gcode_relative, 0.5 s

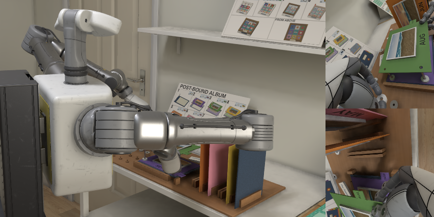R 467 194 113, 46 89 -3, 15 -11 -98, 0, tips 18 45 134, 24 58 135, 4 56 134, -11 52 131. L 439 475 137, 0 0 -100, -87 48 0, 4, tips 17 -36 123, 18 -65 124, 7 -48 72, -11 -45 64. Base. Camera -233 -1168 697, 41 87 -26, 91 -42 3

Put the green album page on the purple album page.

T1 G91 G1 X0.3 Y0.8 Z-5.4 A0.9 B0.2 C-0.5 S0.0
T1 M100 (thumb) -1.0 -0.2 0.1
T1 M100 (index) -1.0 -0.9 -1.0
T1 M100 (ring) 0.0 2.1 0.8
T2 G91 G1 X0.0 Y0.0 Z0.0 A0.0 B0.0 C0.0 S0.1
